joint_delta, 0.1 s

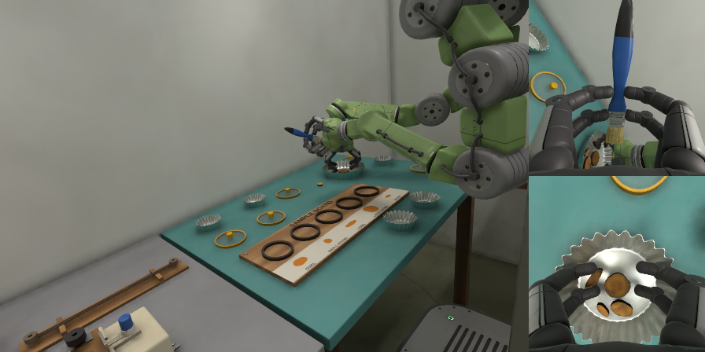R joints -18 1 47 52 126 117 -59, 556 -109 19, 15 -21 -97, -81 -58 0, 49, tips 18 -32 131, 18 32 131, -18 32 131, -18 -32 131. L joints -17 -36 20 124 141 38 -8, 512 137 206, 98 -2 -18, 15 -44 89, 10, tips 18 15 130, 18 -11 130, -18 -18 130, -18 19 130. Torso joints 691. Base. Camera -169 890 413, 75 -59 -30, -65 -74 -15

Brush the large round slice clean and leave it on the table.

R500503480502515474521499t500500500i500500500m500500500r500500500 L500500500500500500500490t500495497i500511493m500508496r500490495 B500500500
